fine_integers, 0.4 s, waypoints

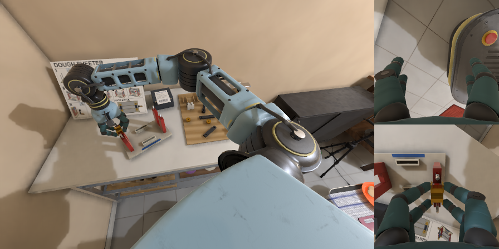R 521 -64 942, 0 0 -100, 12 99 0, 18, tips 19 -16 131, 19 18 131, -19 18 130, -19 -16 131. L 92 291 373, 0 0 -100, 0 -100 0, 112, tips 19 66 131, 19 -66 131, -19 -66 131, -19 66 131. Base. Head -44 52. Camera 107 -52 1354, 44 -44 -78, -70 -72 0
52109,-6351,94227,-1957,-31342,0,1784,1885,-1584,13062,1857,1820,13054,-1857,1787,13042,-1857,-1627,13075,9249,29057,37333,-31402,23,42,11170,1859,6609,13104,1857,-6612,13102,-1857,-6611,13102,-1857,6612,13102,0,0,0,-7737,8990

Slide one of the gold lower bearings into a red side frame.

52093,-6314,93725,-2074,-31345,-1,283,1884,-632,12698,1857,333,12498,-1857,430,12564,-1857,-244,12537,9171,29000,37399,-31410,-1,1,11170,1859,6609,13104,1857,-6613,13102,-1857,-6612,13102,-1857,6613,13102,29,5,7,-7737,8990
